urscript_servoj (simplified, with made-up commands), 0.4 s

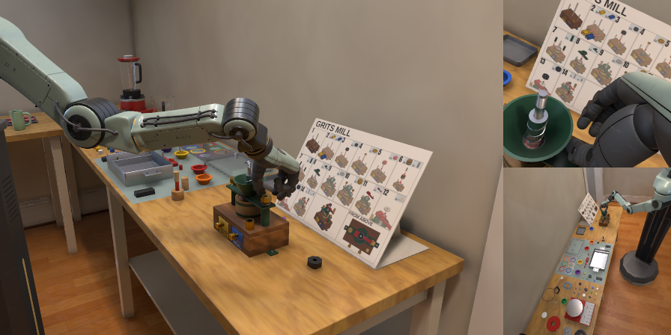R joints 111 45 56 35 -82 -40, -33 -691 922, 23 10 -97, 41 -91 0, 21, tips 31 44 145, 31 83 150, 8 84 150, -13 49 80. Torso joints 661. Base. Camera -984 -518 1327, 94 -13 -33, -13 -99 0
servoj([1.9409, 0.7799, 0.9717, 0.6129, -1.4329, -0.6911])
rq_move(208)
set_thumb([0.031, 0.044, 0.145])
set_index([0.031, 0.083, 0.150])
set_middle([0.008, 0.084, 0.150])
set_ring([-0.013, 0.049, 0.080])
set_torso([0.661])
set_base([0.000, 0.000, 0.0000])

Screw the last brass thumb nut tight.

servoj([1.9652, 0.7603, 1.0176, 0.6209, -1.4697, -0.7074])
rq_move(173)
set_thumb([-0.007, 0.027, 0.143])
